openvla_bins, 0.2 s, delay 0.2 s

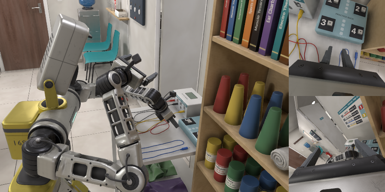R -11 -109 959, 46 -33 82, 79 58 -21, 110. L 151 137 1302, 54 65 54, 33 43 -84, 30. Base. Camera 1635, 1 -89 -45

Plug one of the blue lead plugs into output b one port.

128 128 128 128 128 128 255 128 144 103 128 128 128 70 128 128 128
